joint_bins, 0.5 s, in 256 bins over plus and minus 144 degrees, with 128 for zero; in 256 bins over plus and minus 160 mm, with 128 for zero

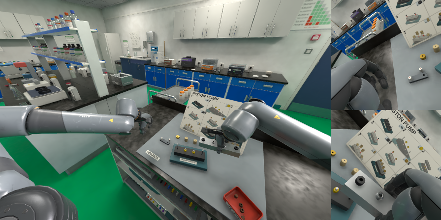R joints 69 52 -53 107 -126 89 -119, 548 -49 180, -1 -6 -100, 100 3 -1, 35, tips 17 21 124, 26 72 125, 6 72 125, -15 72 121. L joints 92 109 -105 138 56 -50 71, 516 317 172, 1 -1 -100, -99 -12 -1, 10, tips 17 -28 108, 26 -65 109, 6 -44 75, -13 -40 67. Torso joints 606. Base. Camera 134 36 583, 78 34 -52, 40 -92 0

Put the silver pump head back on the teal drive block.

132 113 124 116 123 127 129 54 128 128 128 128 128 128 128 128 128 128 128 128 128 128 128 128 128 128 128 27 128 128 128 128 128 128 128 128 128 128 128 128 129 128 128 128
